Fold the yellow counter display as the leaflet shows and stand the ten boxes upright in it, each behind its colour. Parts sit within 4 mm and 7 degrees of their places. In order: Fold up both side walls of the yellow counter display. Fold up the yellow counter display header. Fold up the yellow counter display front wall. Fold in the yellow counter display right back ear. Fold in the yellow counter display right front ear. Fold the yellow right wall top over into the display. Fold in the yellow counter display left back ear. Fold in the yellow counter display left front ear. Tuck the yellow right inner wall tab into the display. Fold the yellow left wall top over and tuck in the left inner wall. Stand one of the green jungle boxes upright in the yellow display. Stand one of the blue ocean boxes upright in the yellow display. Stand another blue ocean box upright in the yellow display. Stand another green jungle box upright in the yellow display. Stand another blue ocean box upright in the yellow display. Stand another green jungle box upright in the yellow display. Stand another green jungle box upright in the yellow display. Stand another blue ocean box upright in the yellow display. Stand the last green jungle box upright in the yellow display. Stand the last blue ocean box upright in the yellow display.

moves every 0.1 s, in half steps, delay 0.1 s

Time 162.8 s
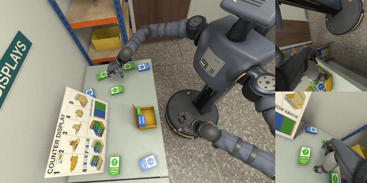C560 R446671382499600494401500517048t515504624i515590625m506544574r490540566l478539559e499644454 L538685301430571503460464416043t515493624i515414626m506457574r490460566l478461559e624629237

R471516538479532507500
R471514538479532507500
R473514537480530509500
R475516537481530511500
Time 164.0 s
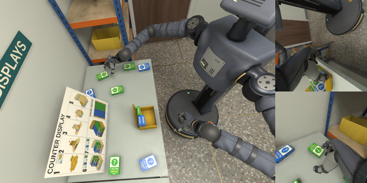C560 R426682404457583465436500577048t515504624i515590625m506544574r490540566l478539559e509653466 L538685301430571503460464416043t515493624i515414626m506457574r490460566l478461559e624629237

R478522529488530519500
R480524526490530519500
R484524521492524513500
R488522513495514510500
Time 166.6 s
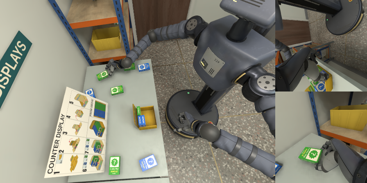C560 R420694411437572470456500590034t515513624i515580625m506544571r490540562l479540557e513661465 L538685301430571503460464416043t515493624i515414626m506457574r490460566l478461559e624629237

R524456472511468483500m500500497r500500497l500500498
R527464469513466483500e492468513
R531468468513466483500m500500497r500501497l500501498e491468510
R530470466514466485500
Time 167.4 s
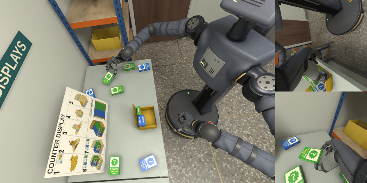C560 R434680398472589464420499560034t515513624i515580625m506544564r490541557l478541552e509651468 L538685301430571503460464416043t515493624i515414626m506457574r490460566l478461559e624629237

R533480461517466490500
R533482461518468491500r499501499l500501499
R535484460518468491500
R535484460519466493500
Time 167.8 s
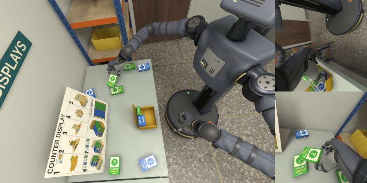C560 R441676390487595471408499538034t515513624i515580625m506545563r490542556l478541551e506648465 L538685301430571503460464416043t515493624i515414626m506457574r490460566l478461559e624629237

R535484460520466495500
R535484460520466495500e481482475
R535486462520466497500
R535486460521466499500
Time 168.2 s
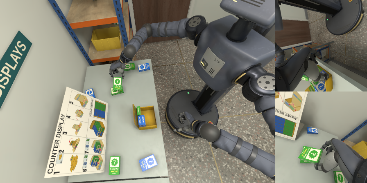C560 R449673382497599483401499514034t515513624i515580625m506545563r490542556l478542551e503646460 L538685301430571503460464416043t515493624i515414626m506457574r490460566l478461559e624629237

R535486460521468499500
R536486459522468501500
R537488461520468501500
R537488461520466503500
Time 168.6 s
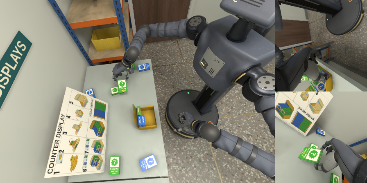C560 R457670374499600499401499490034t515513624i515580625m506545563r490542556l478542551e499643454 L538685301430571503460464416043t515493624i515414626m506457574r490460566l478461559e624629237

R535488462518466504500
R537488461519466506500
R537488461520468508500
R537490461520468508500
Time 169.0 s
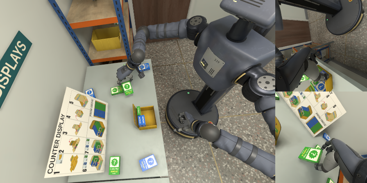C560 R464668366495599513406499465034t515513624i515580625m506545563r490542556l478542551e496641447 L538685301430571503460464416043t515493624i515414626m506457574r490460566l478461559e624629237

R537490461518466508500e489482468
R538490463517466511500e490482467
R538488463515466512500e491482469
R538490463515468512500
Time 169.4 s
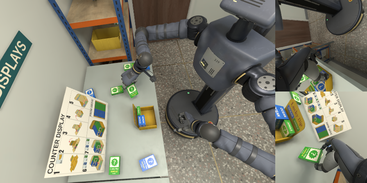C560 R472665358483596524418499443034t515513624i515580625m506545563r490542556l478542551e493638439 L538685301430571503460464416043t515493624i515414626m506457574r490460566l478461559e624629237

R538490463515468514500
R538490463514466514500
R538492463514466514500
R539492465512468517500
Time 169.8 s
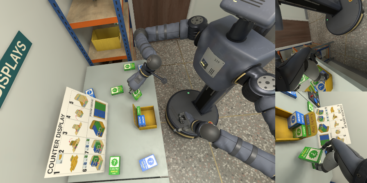C560 R478663351469591528432499427034t515513624i515580625m506545563r490542556l478542551e492635432 L538685301430571503460464416043t515493624i515414626m506457574r490460566l478461559e624629237

R539492465510466517500
R537492466510466517500
R537492466509466518500
R537494466509468518500
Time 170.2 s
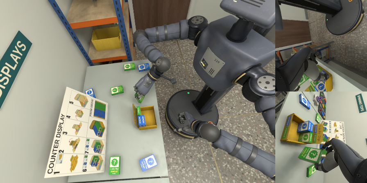C560 R487661343449582525455500411034t515513624i515580625m506545563r490542556l478542551e491633426 L538685301430571503460464416043t515493624i515414626m506457574r490460566l478461559e624629237

R537496468507468519500
R535496466505466520500
R533498467505466520500e499488485
R530502466503466520500e501490485
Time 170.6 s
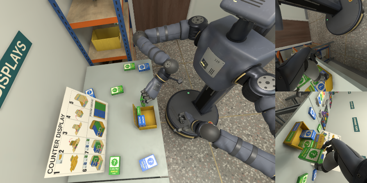C560 R494660335433573515478500402034t515513624i515580625m506545563r490542556l478542551e491631421 L538685301430571503460464416043t515493624i515414626m506457574r490460566l478461559e624629237

R525508463500466519500e502500489
R517514464500468519500e501504496
R499520473499476515500
R486520484499484509500
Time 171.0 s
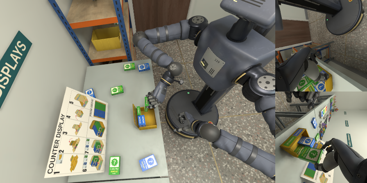C560 R499661327421562498502500400034t515513624i515580625m506545563r490542556l478542551e491630418 L538685301430571503460464416043t515493624i515414626m506457574r490460566l478461559e624629237

R485514495499492504500
R493506498
R497500499
hold
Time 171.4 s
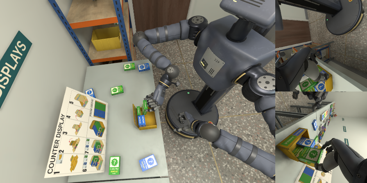C560 R496663324419558492510500400034t515513624i515580625m506545563r490542556l478542551e491632420 L538685301430571503460464416043t515493624i515414626m506457574r490460566l478461559e624629237

hold
hold
R497502497
R494506494
R495518493
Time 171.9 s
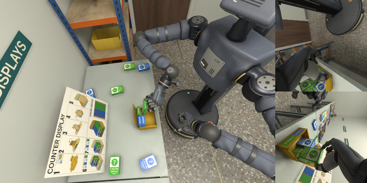C560 R496663324419558492510500400034t515513624i515580625m506545563r490542556l478542551e491632420 L538685301430571503460464416043t515493624i515414626m506457574r490460566l478461559e624629237

R499532498
R501550502
R499560503
R498552501
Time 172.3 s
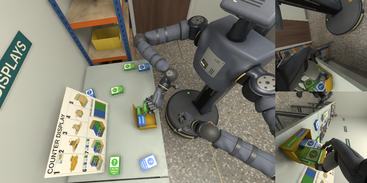C560 R495670323419558492510500400034t515513624i515580625m506545563r490542556l478542551e491636420 L538685301430571503460464416043t515493624i515414626m506457574r490460566l478461559e624629237

R496536499
R494520500
R492510501t502509499r500501500
R494504500
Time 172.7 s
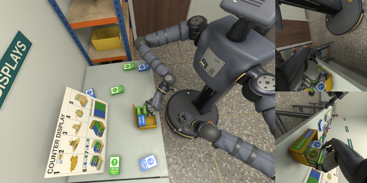C560 R494679323419558492510500400034t515513624i515580625m506545563r490542556l478542551e492642421 L538685301430571503460464416043t515493624i515414626m506457574r490460566l478461559e624629237

R497504499
R500504500
R500502500t500507500i500493500
Rt500502500i500498500
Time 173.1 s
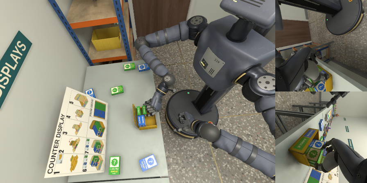C560 R493680323419558492510500400034t516513624i515580625m506545563r490543556l478542551e493642421 L538685301430571503460464416043t515493624i515414626m506457574r490460566l478461559e624629237

Rt500499500i500501500
Rt500498500i500502500
Rt500497500i500503500
Rt500496500i500504500
Rt500496500i500504500m500499505r500498503l500498503
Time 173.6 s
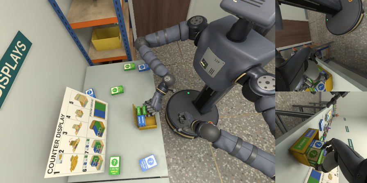C560 R493680323419558492510500400038t516511624i515583625m506545563r490543556l478542551e493642421 L538685301430571503460464416043t515493624i515414626m506457574r490460566l478461559e624629237

Rm500499506r500498506l500499503
Rm500500506r500499504l501498506
Rm500500506r500499503l501499503
Rm500500505r500500502
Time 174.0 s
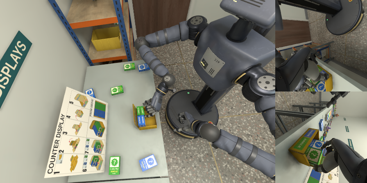C560 R493680323419558492510500400043t516507624i515586625m506544568r490541560l478541553e493642421 L538685301430571503460464416043t515493624i515414626m506457574r490460566l478461559e624629237

Rm500499504l500500502
Rr500500502
Rt499500500m500500501r500500502
Rm500500501r500500502l500500502
R501498504499500498500t499497500i500504500r500500502
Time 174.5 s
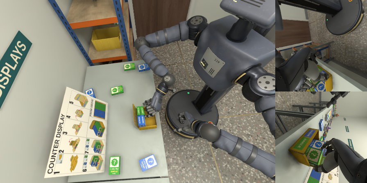C560 R493680323419558492510500400043t516507624i515587625m506543574r490541563l478540557e493642421 L538685301430571503460464416043t515493624i515414626m506457574r490460566l478461559e624629237

R506486517500500494500r500500502e496482514
R510474535500498489500t500497500i500503500l501499501
R505474566503498480500
R495482593504498469500
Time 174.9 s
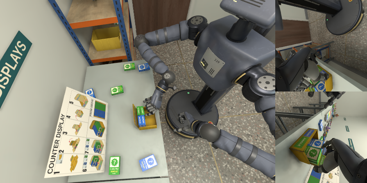C560 R495677326422561492510500401047t515504624i515590625m506543574r490541566l478540559e492639425 L538685300430571503460464416043t515493624i515414626m506457574r490460566l478461559e624629237

R485490607504498463500
R482498610504498463500e534460638
R479504609506498462500
R479506607506498462500
